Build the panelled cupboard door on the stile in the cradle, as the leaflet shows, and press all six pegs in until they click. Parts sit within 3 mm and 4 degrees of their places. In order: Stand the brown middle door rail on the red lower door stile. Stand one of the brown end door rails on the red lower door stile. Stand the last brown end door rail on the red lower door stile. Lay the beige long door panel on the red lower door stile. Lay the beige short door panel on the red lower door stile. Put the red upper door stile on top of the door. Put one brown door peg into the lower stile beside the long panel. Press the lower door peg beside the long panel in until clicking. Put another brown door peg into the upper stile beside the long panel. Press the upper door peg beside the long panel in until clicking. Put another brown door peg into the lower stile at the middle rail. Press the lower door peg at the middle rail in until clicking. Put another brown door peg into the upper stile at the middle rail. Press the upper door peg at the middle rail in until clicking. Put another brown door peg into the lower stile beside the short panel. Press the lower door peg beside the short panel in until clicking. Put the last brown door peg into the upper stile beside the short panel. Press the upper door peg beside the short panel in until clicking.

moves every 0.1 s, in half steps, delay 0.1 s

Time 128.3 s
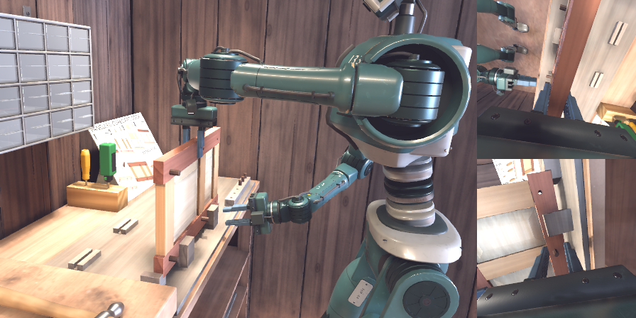C514 R500608522406525523525597497030e604573557 L479562502500600499402500521024e499505430

R498490593494502465500
R495490593496504467500e483436575
R498492591497506466500
R500494589496506464500
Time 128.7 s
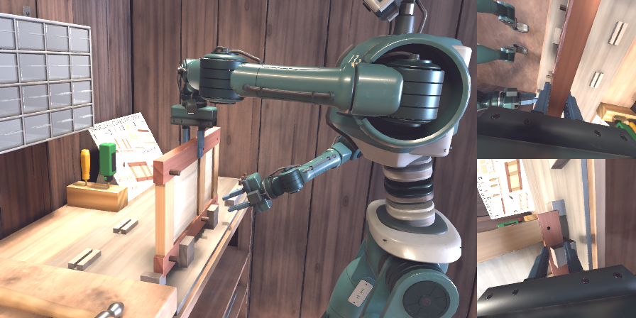C514 R499606542416548523548587493030e604561573 L479562502500600499402500521024e499505430

R502498585496506464500
R502498582496506464500
R503498581499508464500
R504496578499508464500
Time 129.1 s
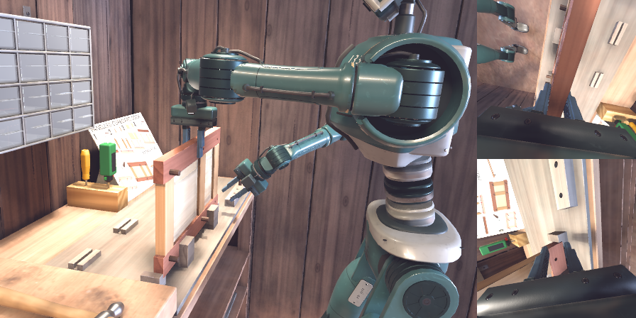C514 R500605561432569525569572489030e599548585 L479562502500600499402500521024e499505430

R508498577496508464500
R511496580494506465500
R513492583491504465500
R513490586489504465500
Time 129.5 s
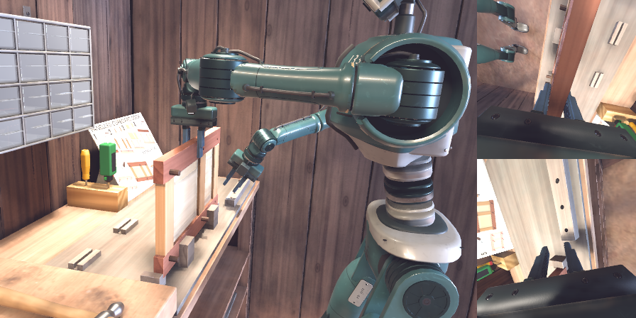C514 R501604578453585526584552483030e595538590 L479562502500600499402500521024e499505430

R516488589487502466500
R520488588484500469500
R522486591483498470500
R524484590481498472500
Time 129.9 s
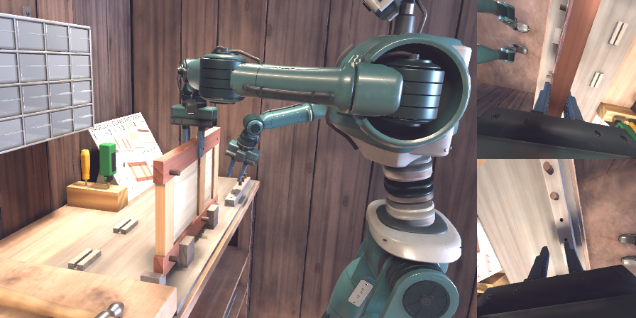C514 R505601597475595516594528479030e592532592 L479562502500600499402500521024e499505430

R524488587481496472500
R523496583481496472500
R518512558486498478500
R510526533493498485500
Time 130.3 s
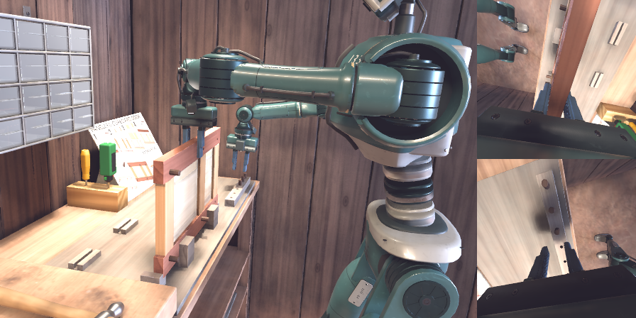C514 R510599615495600501598506479030e585532591 L479562502500600499402500521024e499505430

R505524515
R501514504
hold
hold
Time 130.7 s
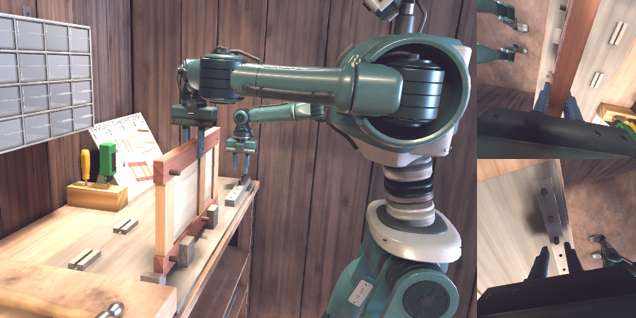C514 R511603618499600499598501479030e580534590 L479562502500600499402500521024e499505430

hold
R501526502
R501550502501502502500
R500548500
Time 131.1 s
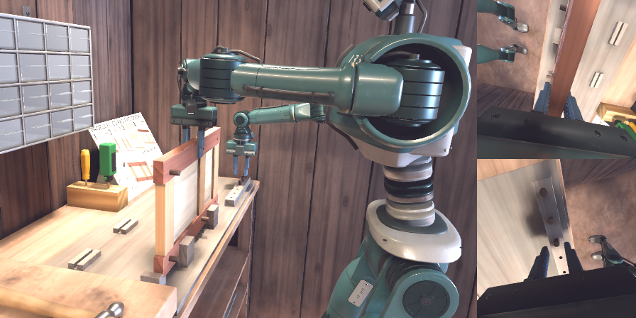C514 R511607618499600500598501479030e579535589 L479562502500600499402500521024e499505430

R498528501
R498514501
R500506500
R500502500
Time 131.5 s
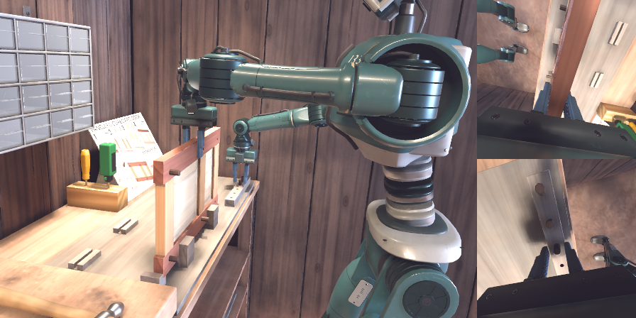C514 R511613618499600500598502478030e578538587 L479562502500600499402500521024e499505430

hold
R500500500500500500470
hold
hold
